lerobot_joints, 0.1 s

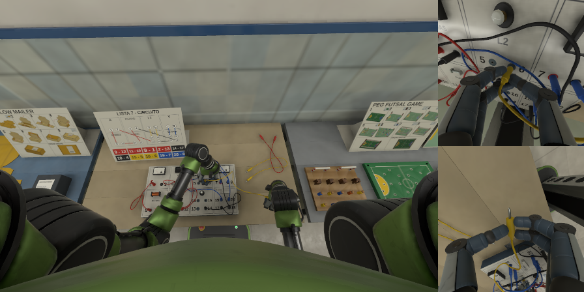R joints -3 -43 133 -16 -58 -150, 246 -232 95, -7 4 -100, -92 38 8, 7, tips 0 -12 127, 12 12 130, -12 12 130. L joints -23 -7 104 31 -95 127, 334 62 65, -28 18 -94, 6 -98 -21, 0, tips 0 3 142, 12 -15 148, -12 0 142. Torso joints 716. Base. Head 0 62. Camera 94 0 905, 47 0 -88, 0 -100 0
{"right_j1.pos": -2.5, "right_j2.pos": -42.7, "right_j3.pos": 133.1, "right_j4.pos": -15.8, "right_j5.pos": -58.3, "right_j6.pos": -150.5, "right_grip.pos": 5, "right_thumb_x.pos": 0.0, "right_thumb_y.pos": -12.0, "right_thumb_z.pos": 127.5, "right_index_x.pos": 11.5, "right_index_y.pos": 11.9, "right_index_z.pos": 129.8, "right_middle_x.pos": -11.5, "right_middle_y.pos": 11.7, "right_middle_z.pos": 130.0, "left_j1.pos": -22.8, "left_j2.pos": -6.7, "left_j3.pos": 104.2, "left_j4.pos": 31.1, "left_j5.pos": -94.7, "left_j6.pos": 126.8, "left_grip.pos": 0, "left_thumb_x.pos": 0.0, "left_thumb_y.pos": 3.4, "left_thumb_z.pos": 141.8, "left_index_x.pos": 11.5, "left_index_y.pos": -15.3, "left_index_z.pos": 147.6, "left_middle_x.pos": -11.5, "left_middle_y.pos": -0.3, "left_middle_z.pos": 141.5, "t1.pos": 716.5, "forward.pos": 0.0, "left.pos": 0.0, "turn_left.pos": 0.0, "pan.pos": 0.0, "tilt.pos": 62.0}

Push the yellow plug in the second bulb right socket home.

{"right_j1.pos": -0.7, "right_j2.pos": -33.7, "right_j3.pos": 138.2, "right_j4.pos": -5.5, "right_j5.pos": -76.1, "right_j6.pos": -157.6, "right_grip.pos": 0, "right_thumb_x.pos": 0.0, "right_thumb_y.pos": -9.0, "right_thumb_z.pos": 126.2, "right_index_x.pos": 11.5, "right_index_y.pos": 8.1, "right_index_z.pos": 127.8, "right_middle_x.pos": -11.5, "right_middle_y.pos": 7.7, "right_middle_z.pos": 127.9, "left_j1.pos": -22.9, "left_j2.pos": -6.7, "left_j3.pos": 103.6, "left_j4.pos": 31.4, "left_j5.pos": -94.3, "left_j6.pos": 126.6, "left_grip.pos": 0, "left_thumb_x.pos": 0.0, "left_thumb_y.pos": -17.3, "left_thumb_z.pos": 128.1, "left_index_x.pos": 11.5, "left_index_y.pos": 14.1, "left_index_z.pos": 133.6, "left_middle_x.pos": -11.5, "left_middle_y.pos": 9.4, "left_middle_z.pos": 135.8, "t1.pos": 716.2, "forward.pos": 0.0, "left.pos": -0.2, "turn_left.pos": 0.0, "pan.pos": 0.0, "tilt.pos": 62.0}
